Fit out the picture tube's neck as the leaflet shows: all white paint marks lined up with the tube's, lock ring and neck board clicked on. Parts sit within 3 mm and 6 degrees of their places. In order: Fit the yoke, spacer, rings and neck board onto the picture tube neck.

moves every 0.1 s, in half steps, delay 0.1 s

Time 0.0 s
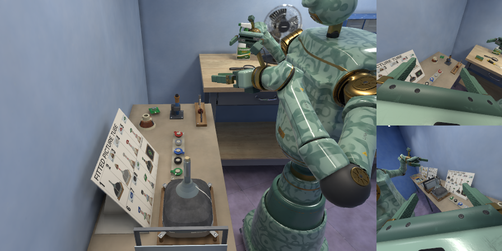C534 R562598561449507414414501551110e641640586 L531590455444529578583510556110e579605349

hold
B503500505
B509499519
B517498536
B523497548
B525497552
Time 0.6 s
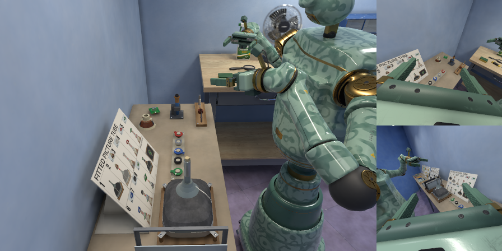C534 R548598555457507410410501543110e624640587 L527590447437529572577510563110e585604346

B522497548
B517498536
R506498501 B509499519
hold
hold
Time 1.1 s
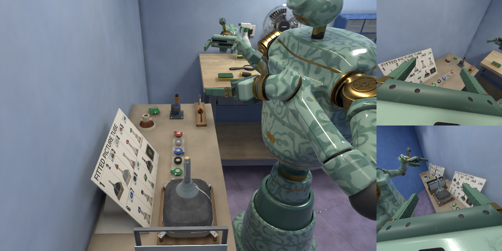C534 R533598546467507406405501533110e605640586 L523590436430529565570510571110e592605342

hold
hold
hold
hold
hold
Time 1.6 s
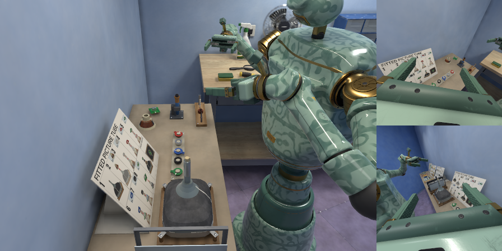C534 R533598546467507406406501533110e605640586 L523590436430529565570510571110e591605342

R500502500 L500502500
R498516499e493520496 L498516499e501500494
R498532499e489542491 L497534498e507494485
R498544499e490552489 L492550498501500498500e504510486
R500546500e493550489 L489554496502500497500e498532492
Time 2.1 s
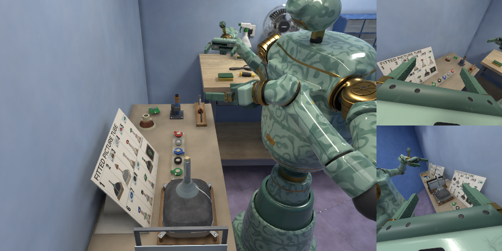C534 R533604546467507406406501533110e604647585 L522596436430529565570509571110e592605340

R502540501e491548492 L490552497500500496500e491544495
R502526501e490538494 L494536499e490534497
R503510499e492518498
R503500499
hold
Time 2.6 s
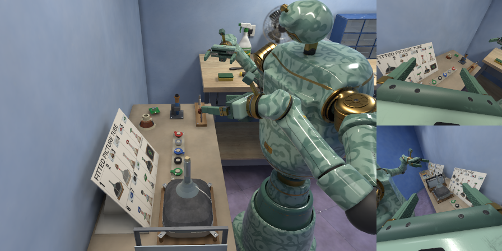C534 R533610546467507406406501533110e602655583 L521604436431531565570508571110e590612339

hold
hold
R501500503 B500500501
R503500507500502500500 B499500504
R504500509500504500500 B497501508
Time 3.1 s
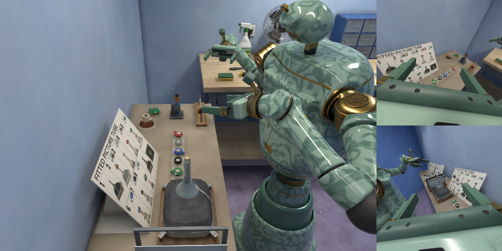C534 R533610546467507406406501533110e602655583 L521604435431531565570508571110e591612339

R505498515500504500500 B496501512
R508498519500506500500 B495502516
R505500522500508500500 B494502518
R505500522500508500500 B493502520
R507500523500508500500 B493502521
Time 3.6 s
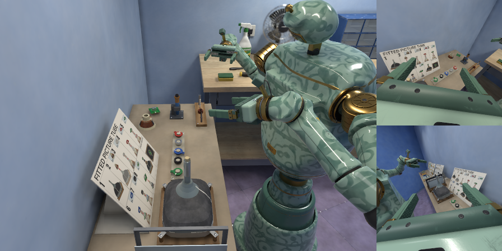C534 R533610546467507406406501533110e602655581 L526604430427531561566508575110e602612338

R507500523500508500500 B493502519
R505500519500506500500 B494502517
R504500516500504500500 B495501514
R503500511500504500500 B497501510
B498501505
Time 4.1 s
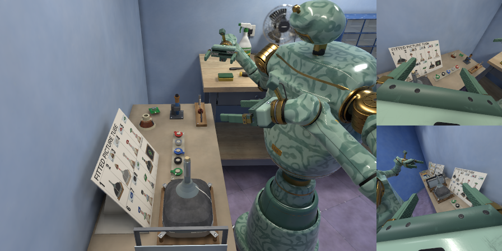C534 R533610546467507406406501533110e602654580 L532604425423531557561508579110e613612338

hold
R500498500
hold
hold
hold
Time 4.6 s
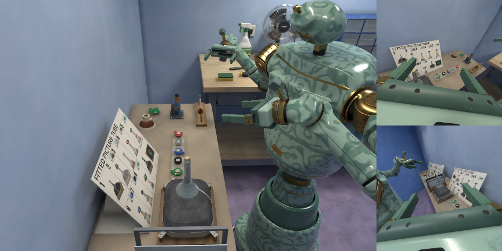C534 R533610546467507406406501533110e602654580 L533604425423531556561508579110e614612338

R487508502503502499500 L500500496
R471518506507506500500 L502500489
R444534508513512498500 L501498479
R423546512518516494500 L500498472
R408556517520520491500 L502500462
R403560518521522489500 L502500454
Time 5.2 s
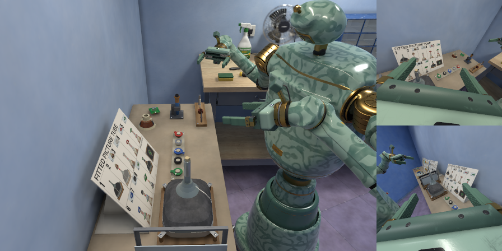C534 R520618548460517410409500541110e597651584 L533604420423531556561508579110e620611336

R401562517522524487500 L502498443
R405558518522522487500 L502498438
R428546515517518491500 L501498447
R452532511513514494500 L501498463
R463524508509510493500 L500500472e519508500
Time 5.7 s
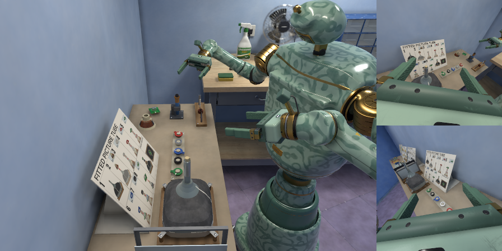C534 R497632552448535422417500556110e589647589 L533604406423531557561508579110e633608335

R464522509508510495500 L500500477e502532504
R465522507508510495500 L501500479498502499500e485574510
R455530508509510493500 L501500463e471616525
R436542513512514491500 L500500437e461640542
R422554516517518487500 L500502418502498501500e450634556
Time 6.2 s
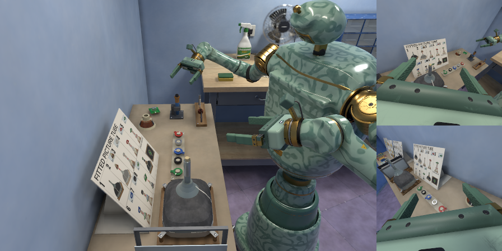C534 R486639554444544430422500563110e582643591 L533604398424531557562508578110e628629340

R414562518518522485500 L502504412e441608560
R410566521516524484500 L501502409501498498500e439574552
R410568521516522484500 L501502409e439544540
R413570520518522483500 L501500409e444522527
R419574519516524482500 L501500409e450504517
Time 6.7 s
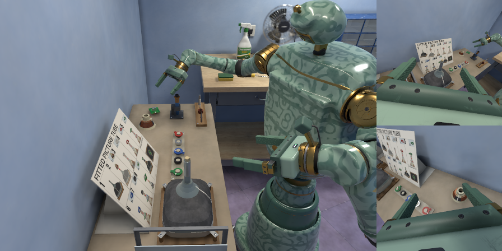C534 R463656559440561448435501576110e564636592 L534604374423530557561508579110e614648352

R423578519516524482500 L500498411498500499500e455492508
R429584520516524482500e424490471 L501498417e460484501
R439584519513522482500 L500498423e464480497
R455580513510518487500 L501498428e470476496
R470570507508512491500 L500496434e474474493
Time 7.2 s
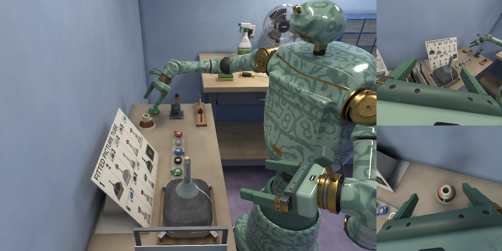C534 R444678563444576468451501587110e546635585 L534604351424530557561508579110e605644353

R487550502 L501496444e476474493
R496530500501502498500 L501498452e481476493
R500512500 L500498461e485478493
L501496468e490482494
L501496479e491488495
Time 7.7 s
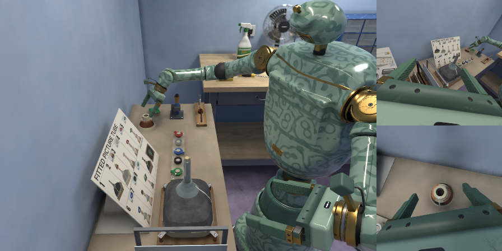C534 R441687564445579472454500589110e543638581 L534604338424531557561508579110e601638351

L500498488e495492497
L500498496500500500500
hold
hold
R497508498
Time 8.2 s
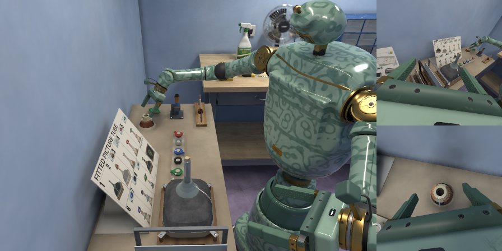C534 R441687564445579472454500589110e543638581 L534604336423531556561508579110e600637351

R491518495500498500500
R491528492
R492532493500498500500
R497528498500498500500
R501522498
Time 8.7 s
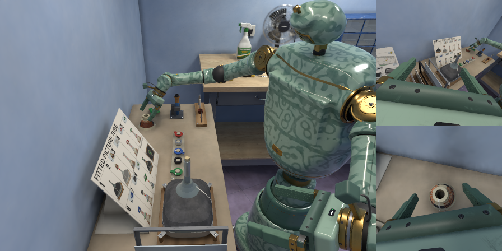C534 R439694563446579471453500588110e541641577 L534604336423531556561508579110e600637351

R502510501
hold
hold
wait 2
R500500500500500500460
R500500500500500500460
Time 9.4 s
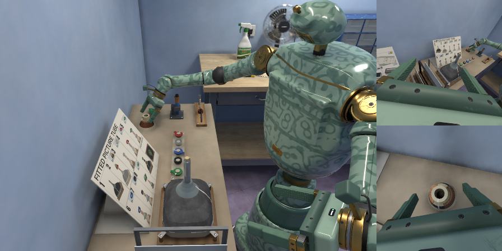C534 R439695563446579471453500588102e541641576 L534604336423531556561508579110e600637351

R500498500500500500460
R500498500500500500460
R500498500500500500460
R503500499500500500466
R503498499
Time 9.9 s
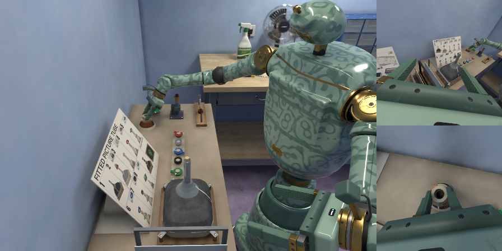C534 R439695563446579471453500588035e541641576 L534604336423531556561508579110e600637351

R501486498
R502468497
R508440484
R518418471
R525410454499502502500
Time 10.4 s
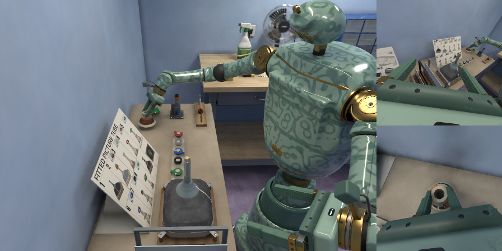C534 R441685559446579471453500588035e543637581 L534604336423531556561508579110e600637351

R531412441e517470529
R534418432
R537422427
R539428423500502500500
R540432422
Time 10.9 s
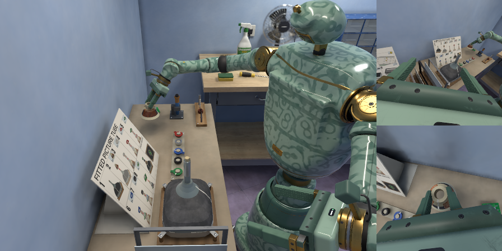C534 R450664542445579473455499589035e546629587 L534604336423531556561508579110e600637351

R541436417
R543438416
R545442413497500501500
R545446413497502501500
R545448410
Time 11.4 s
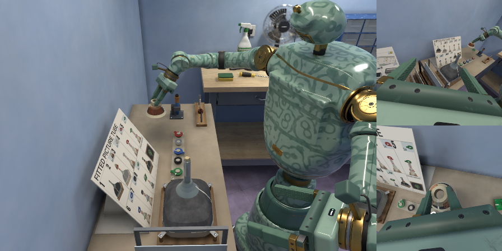C534 R462649520445579473456500590035e540625585 L534604336423531556561508579110e600637351

R546450409
R547452407500500500500
R547456407e443494447
R547458407e442474449
R549460408497502501500e441460446
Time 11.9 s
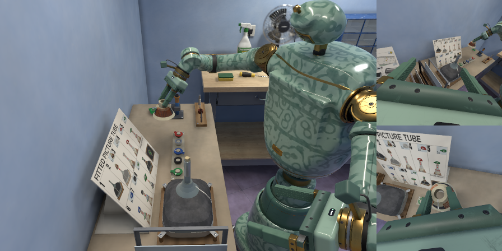C534 R474638496445579474457499590035e526624573 L534604336423531556561508579110e600637351

R549462408e443454440
R550466406e444448431
R550468406500500500500e446440423
R552470405e451434419
R551470404e459430410
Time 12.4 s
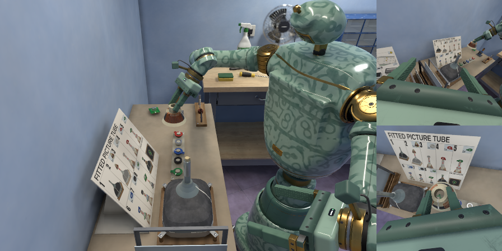C534 R487630471444579475458499591035e512609554 L534604336423531556561508579110e600637351

R551472404498500499500e468428406
R550476406498502499500e478424405
R552478405e488424399
R552480405499500502500e499426397
R552482403499500502500e509430396
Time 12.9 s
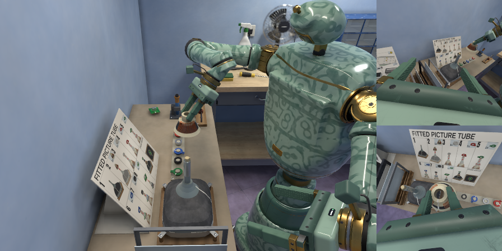C534 R500625446444579476460499591035e507589528 L534604336423531556561508579110e600637351

R552486403e519430395
R552490405e530440396
R545492417498500499500e529460413
R540492430e525486424
R526496453e517498449
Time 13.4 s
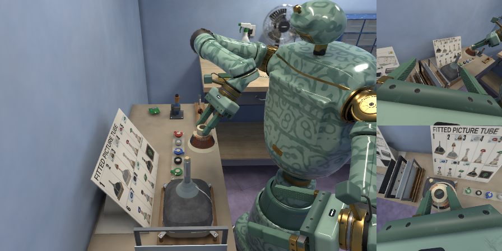C534 R512623424443579477461499592035e513577503 L534604335423531556561508579110e600637351

R518498471
R510498487
hold
hold
R499498502499500502500
hold
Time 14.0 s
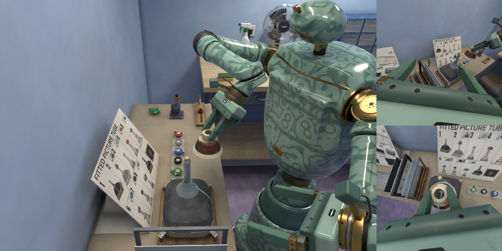C534 R514623419444579476460500592035e514577499 L534604335423531556561508579110e600637351

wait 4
R502496501
hold
hold
hold
R490498497
R473498491
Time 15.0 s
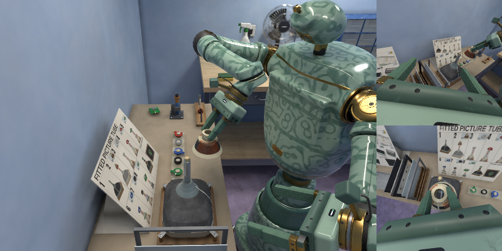C534 R514623419443579476460500592035e514577499 L534604336423531556561508579110e600637351

R449498483
R435500477
R438514479
R454530484e497516493
R476544493e497516498
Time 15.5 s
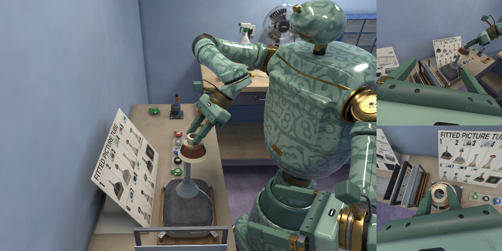C534 R500625414444579476460500592035e513581498 L534604335423531556561508579110e600637351

R494552499
R502546501
R503536502
R502518501
hold
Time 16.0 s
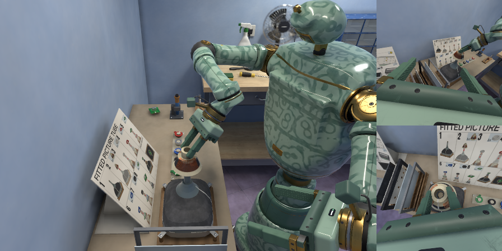C534 R498637414443579475460500592035e512586497 L534604335423531556561508579110e600637351

hold
hold
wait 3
R502502501
R500508500e502496497
R500512500e503492495
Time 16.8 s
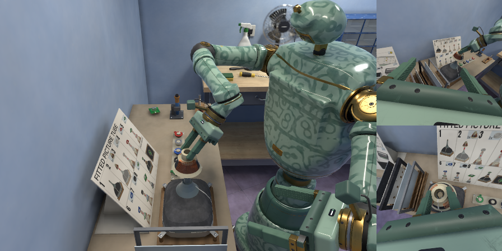C534 R498638413443579475460500592035e512586497 L534604336423531556561508579110e600637351

R500508500e503492495
R502504501e501498498
Re501498498
hold
hold
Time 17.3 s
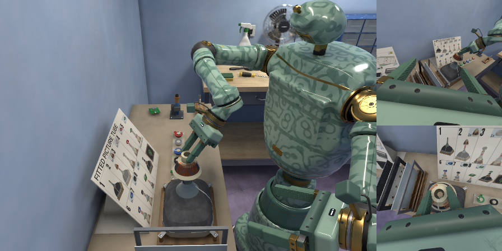C534 R498640413443579476460500592035e513586497 L534604336423531556561508579110e600637351

hold
hold
R502514501
R502532501
R502552501e498522496
R502564501e501518491
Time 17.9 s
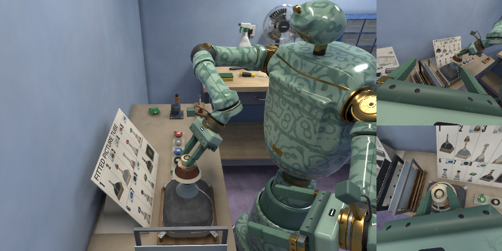C534 R497646413444579475460500592035e512589496 L534604335423531556561508579110e600637351

R502570501e501524491
R502566501e502524489
R502548501e503518488
R502528501e502506492
R502512501500498500500e501498498
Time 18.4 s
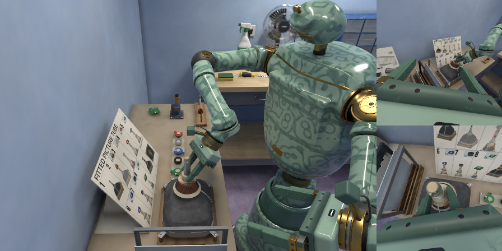C534 R498661413444579476461500592035e513594493 L534604336423531556561508579110e600637351

hold
hold
hold
R502502501500500500518
hold
hold
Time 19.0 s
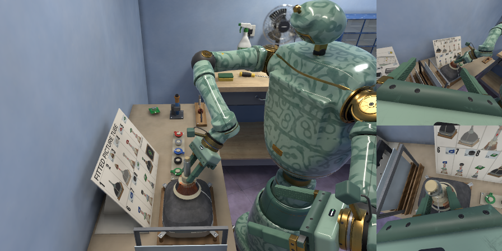C534 R498662413444579475460500592053e513593493 L534604336423531556561508579110e600637351

hold
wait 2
R505484503
R511468509502500501500
R521444520
R527422528500498500500
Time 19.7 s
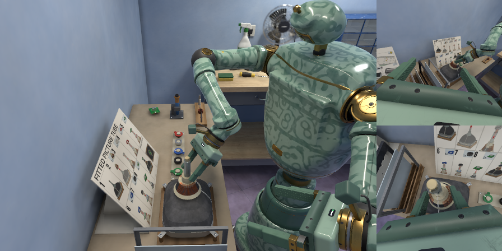C534 R500656415443579476460499591053e513589495 L534604335423531556561508579110e600637351

R522410541500494500500
R515408553499490502500
R506412564499486502500
R498418573499486502500
R490426583499486502500
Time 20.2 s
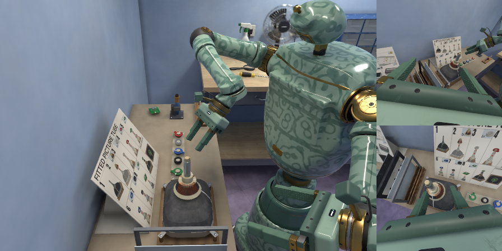C534 R503633430445577469451500587053e511574514 L534604335423531557561508579110e600637351

R482434587499486502500
R478446592499486502500
R473454596499486502500
R468466600499486502500
R467474601499484502500
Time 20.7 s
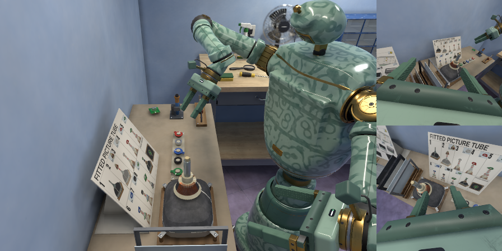C534 R497620454448576461440500580053e514573547 L534604336423531557561508579110e600637351

R464486602499484502500e544528625
R464496602499486502500e550538614
R464508602499488502500
R465520600499486502500
R466532599499486502500
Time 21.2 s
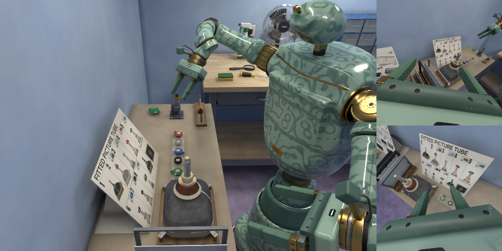C534 R487620480453574452429500571053e528585577 L534604336423531557561508579110e600637351

R471544595499486502500
R477556589499486502500
R481568582499486502500
R484578572499486502500
R490586567499486502500
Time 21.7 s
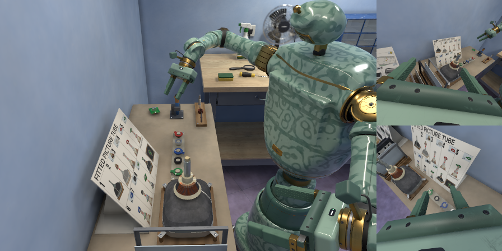C534 R481635502458572445420500561053e544599592 L534604336423531556561508579110e600637351

R496592556499486502500 L500500500
R502598548499486502500
R505602538499486502500
R509604531499486502500
R513604524499486502500
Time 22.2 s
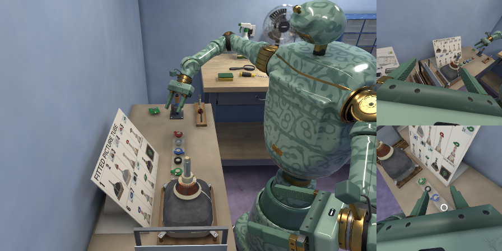C534 R481661514465571439413500550053e551604596 L534604336423531556561508579110e600637351

R515606518499484502500
R514606511497484501500
R515604507497486501500
R513592506499490502500
R509574505501494503500
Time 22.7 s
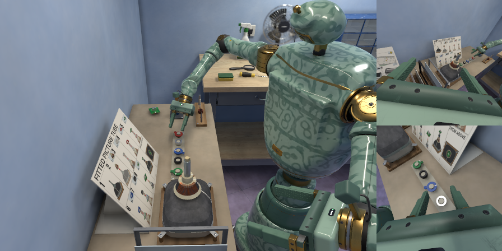C534 R485689516472569433408500538053e543607591 L534604336423531556561508579110e600637351

R503548502500496500500
R503530499500498500500
R503514499
R502504501
hold
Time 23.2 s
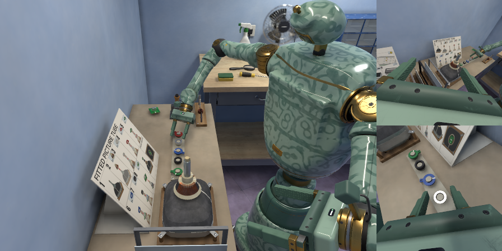C534 R485696516473569433407500537053e540610589 L534604336423531556561508579110e600637351

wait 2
R504512498
R505526496498500499500
R504532498
R503528499
R502516501
